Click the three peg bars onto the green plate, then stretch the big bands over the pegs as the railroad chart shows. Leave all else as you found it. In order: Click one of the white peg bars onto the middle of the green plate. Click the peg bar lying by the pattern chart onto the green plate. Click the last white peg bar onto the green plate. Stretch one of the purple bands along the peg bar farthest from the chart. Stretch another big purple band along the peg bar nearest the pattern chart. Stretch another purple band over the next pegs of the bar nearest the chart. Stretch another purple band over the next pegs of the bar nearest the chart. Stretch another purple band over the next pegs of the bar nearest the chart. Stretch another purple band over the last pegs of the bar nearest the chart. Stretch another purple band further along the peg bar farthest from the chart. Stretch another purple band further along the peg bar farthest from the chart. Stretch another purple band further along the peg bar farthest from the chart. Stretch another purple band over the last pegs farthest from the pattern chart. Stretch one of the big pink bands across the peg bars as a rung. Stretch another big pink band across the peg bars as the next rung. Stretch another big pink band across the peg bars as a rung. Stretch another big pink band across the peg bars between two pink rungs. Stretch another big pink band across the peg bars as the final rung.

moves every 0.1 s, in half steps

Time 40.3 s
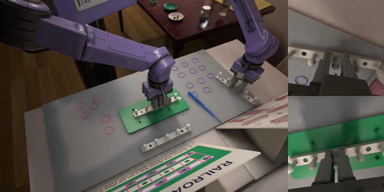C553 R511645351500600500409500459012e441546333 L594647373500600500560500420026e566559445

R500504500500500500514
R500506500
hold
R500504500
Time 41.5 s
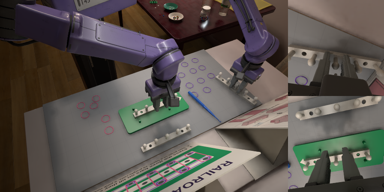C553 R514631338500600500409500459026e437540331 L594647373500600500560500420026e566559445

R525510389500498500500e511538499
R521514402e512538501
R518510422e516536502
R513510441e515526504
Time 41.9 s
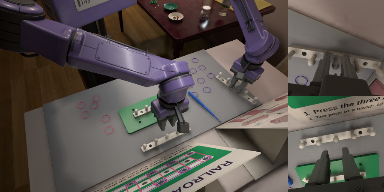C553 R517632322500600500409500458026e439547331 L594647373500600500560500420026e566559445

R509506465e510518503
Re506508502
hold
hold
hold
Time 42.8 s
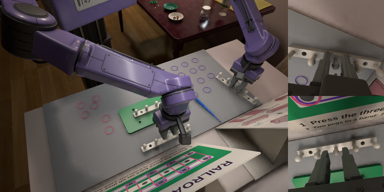C553 R518640318499600500409499458026e442552333 L594647373500600500560500420026e566559445

R500556500
R500542500
R500524500
hold
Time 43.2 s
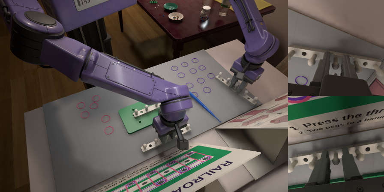C553 R518647318500600500409500458026e444557334 L594647373500600500560500420026e566559445

hold
hold
R502500501500500500474
hold
R502502499
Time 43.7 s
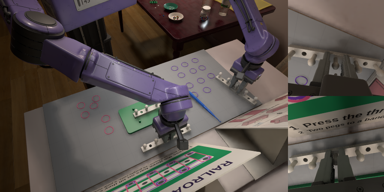C553 R518647319500600500409500458012e444557334 L594647373500600500560500420026e566559445

hold
hold
R500502500
R500498500
R500480500
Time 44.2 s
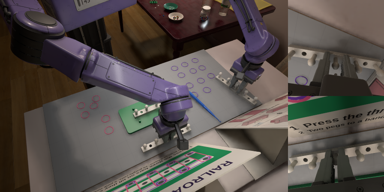C553 R518647319500600500409500458012e444557334 L594647373500600500560500420026e566559445

R500454500
R499422504e480452489
R494406515e471446484
R481424549e465444483
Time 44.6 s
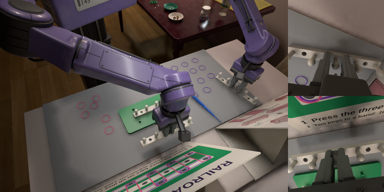C553 R518635320500600499409500458012e441550332 L594647373500600500560500420026e566559445

R469456581
R461486601502498501500
R462502600
R468508583
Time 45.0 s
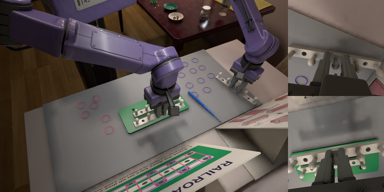C553 R512632336500600500410500457012e436542330 L594647373500600500560500420026e566559444

R478508562
R487506536
R494502517
hold
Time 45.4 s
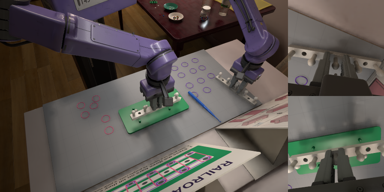C553 R509632342500600500410500457012e435540330 L594647373500600500560500420026e566559444

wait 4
R502500499
hold
hold
hold
R500520500
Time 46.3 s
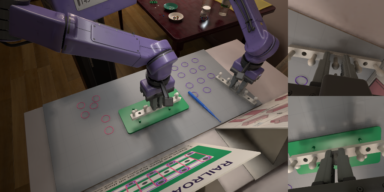C553 R509632342500600500410500457012e435540330 L594647373500600500560500420026e566559445

R499540502
R499554502e511536499
R500552500
R501542498
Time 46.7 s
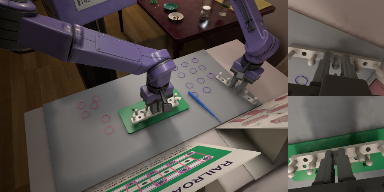C553 R509640342500600500410500457012e437544330 L594647373500600500560500420026e566559445

R501530498
R500526500
R500530500
R500536500
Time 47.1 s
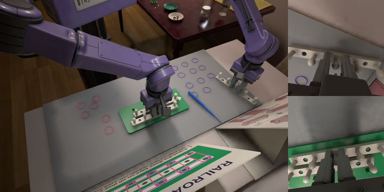C553 R509645342500600500410500457012e438547331 L594647373500600500560500420025e566559444

R502538501
R500538500
R500538500
L505506495
R500536500
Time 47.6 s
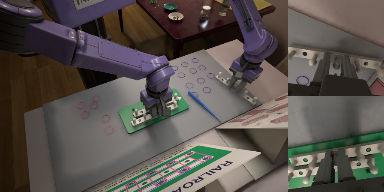C553 R509645342500600500410500457012e438547331 L594647374501600499560499420025e566559444

R500526500
R500514500
R500504500
R500498500
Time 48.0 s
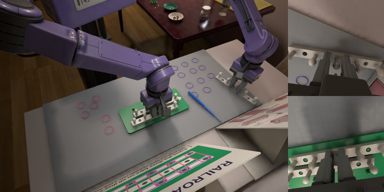C553 R509645342500600500410500457012e438547331 L594647373500600500560500420026e566559445

R499496502
hold
hold
R502496501
hold
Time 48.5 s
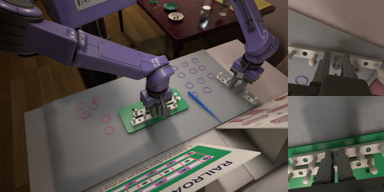C553 R509645342500600500410500457012e438546331 L594647373500600500560500420026e566559445

hold
R502496501500500500500
R500498500500500500514 L502504501500500500474
R500502500 L502500501
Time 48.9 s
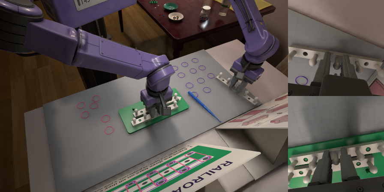C553 R509644342500600499410500457026e438546331 L594647373500600500560500420013e566558445

R500504500
L501498498
R500494500 L501486498
R500474500e494490498 L500462500
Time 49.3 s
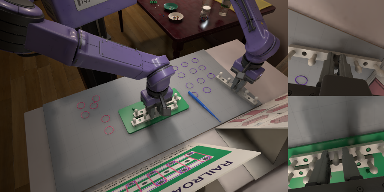C553 R509644342500600500410500457026e438546331 L595646373500600500560500420012e566558445

R498450499503500495500e474482489 L498434499500506500500
R496430501508500484500 L494412500500514500500
R484426498513500472500 L476414496500526500500
R463436492518500463500 L451434491500538500500
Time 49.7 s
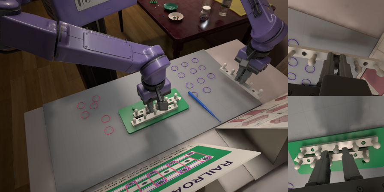C553 R508634342510599504410511457026e431542328 L593633373501600500553499415012e567551448

R441456487519500459500 L425462487500546500500e504480516
R428476483522500456500 L411484483502550501500e501494504
R420492483522500454500 L408496482500550500500
R415502484522500454500 L405502484500550500500
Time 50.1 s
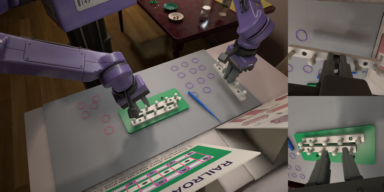C553 R496629339535592516417538460026e404544322 L579630370501600500527500404012e568549449

R415506484520500456500 L405502484500550500500
R415508484522500456500 L405502484499550502500
R423518486522500456500 L405502484499548502500e493500480
R437536490522500456500 L406502482499548502500e491504477
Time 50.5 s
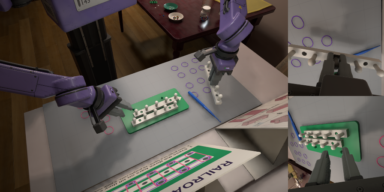C553 R483631337557578527430563467026e377553327 L562630367500600499498499400012e567548447

R460550494516500461500 L406504482500548500500e490506475
R484556498512500470500 L408504482500550500500e487504470
R500544500 L408504482500550500500e486506467
R506528502502500492500 L407504484500550500500e483506462
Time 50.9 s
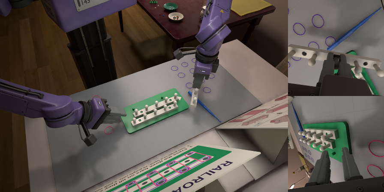C553 R479639336568565532441576472026e370561331 L547631364500600499469500405012e565548442

L407502484500550500500e482506464
L405502484500550500500e479504461
L405502484499550502500e476510457
L405502484500550500500e474512456
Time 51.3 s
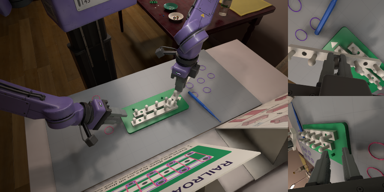C553 R480640336569565532441576472026e371562330 L531632361500600500443500418012e562549436

L406502482500550500500
L406502482500550500500
L405504484499550502500
L407502484499548502500e465512458
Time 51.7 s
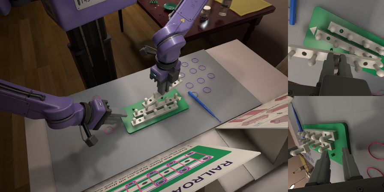C553 R480640336569565532441576472026e371561330 L515632358500600500422500438012e556551428

L413500484499544502500e465512460
L427500487500538500500e468514465
L449500491500528500500
hold
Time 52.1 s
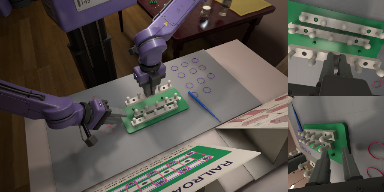C553 R480640336569565532441576472026e371562330 L503632356500600500410500456012e551553421

L488500499
hold
hold
L500500500
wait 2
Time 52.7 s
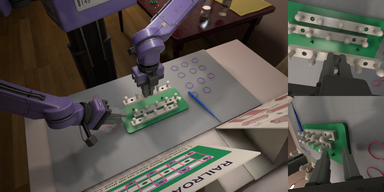C553 R480640336569565532441576472026e371562330 L502632355500600500410499457012e550553421

R499498502
hold
R498498501
hold
hold
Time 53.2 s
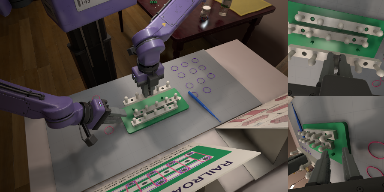C553 R479640336569565532441576472026e370562331 L502632355500600500410499457012e550553421

hold
L502518501
L504538499
L504552499
L504550499e495532497
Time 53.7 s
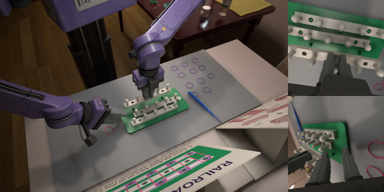C553 R479640336569565532441576472026e370562331 L503637355500600500410500457012e549555420

L500540500e495528497
L500530500e495522497
L499528502e495518497
L499528502e495518497
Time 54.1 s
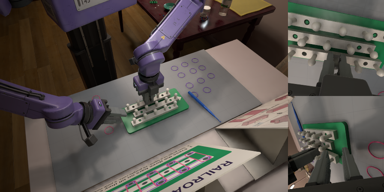C553 R479640336569565532441576472026e370561331 L503643355500600500410500457012e549559420

L500536500e496520499
L500536500e493522496
L502536501
L502536501500502500500
